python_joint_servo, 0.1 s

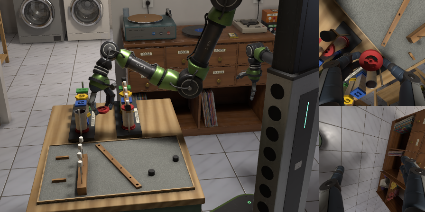R joints 15 -19 111 0 -102 0, 384 -303 820, 50 -13 -86, 83 -22 51, 126, tips 0 -75 146, 12 74 147, -12 74 147. L joints 47 13 105 -32 -94 -133, 365 606 981, -2 -3 -100, -22 97 -2, 47, tips 0 31 145, 12 -32 146, -12 -32 146. Torso joints 694. Base. Camera -963 1337 1717, 71 -55 -44, -62 -79 -1
right.servo_j([0.265, -0.325, 1.946, -0.002, -1.778, -0.005])
right.gripper.move(0.126)
right.move_thumb(0.000, -0.075, 0.146)
right.move_index(0.012, 0.074, 0.147)
right.move_middle(-0.012, 0.074, 0.147)
left.servo_j([0.816, 0.227, 1.831, -0.558, -1.641, -2.328])
left.gripper.move(0.047)
left.move_thumb(0.000, 0.031, 0.145)
left.move_index(0.012, -0.032, 0.146)
left.move_middle(-0.012, -0.032, 0.146)
torso.move(0.694)
base.move(0.000, 0.000, 0.000)

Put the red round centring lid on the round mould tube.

right.servo_j([0.266, -0.325, 1.947, -0.002, -1.778, -0.005])
left.servo_j([0.779, 0.362, 1.669, -0.435, -1.510, -2.490])
left.gripper.move(0.032)
left.move_thumb(0.000, 0.019, 0.142)
left.move_index(0.012, -0.022, 0.144)
left.move_middle(-0.012, -0.021, 0.144)
